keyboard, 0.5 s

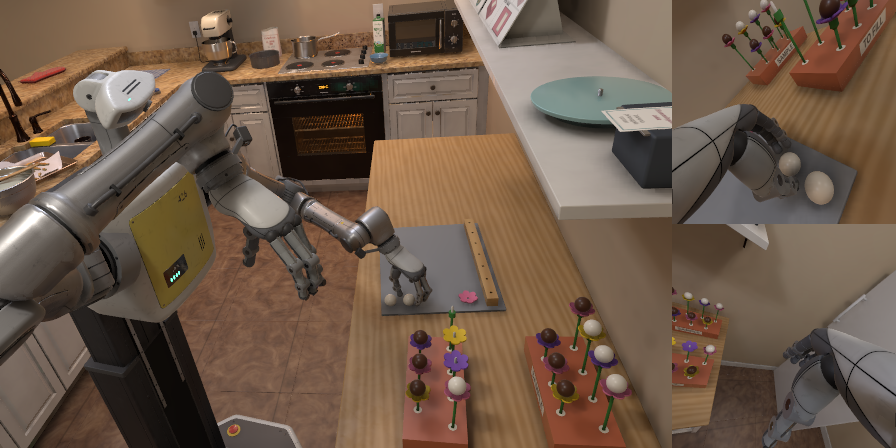R -124 428 578, 0 100 0, 81 0 -59, 104, tips 9 -10 133, 25 112 135, 7 113 135, -11 113 131. L 105 940 1085, 0 100 0, -82 0 57, 43, tips 14 -21 134, 26 -80 135, 7 -80 135, -11 -43 71. Base. Camera 1776, -6 53 85, 99 11 0

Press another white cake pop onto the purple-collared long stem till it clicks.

L> x11 thumb 1 -6 0 index 0 7 0 middle 0 6 0
